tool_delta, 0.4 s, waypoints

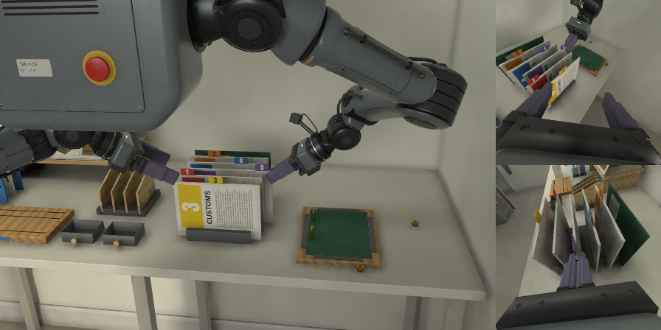R 41 532 1126, -80 58 13, 16 0 99, 4. L -189 435 981, 78 56 26, 32 0 -95, 94. Base. Camera 673, -2 41 91, 100 4 0

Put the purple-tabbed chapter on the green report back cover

R597499395498507510496 L500500500 B500500500
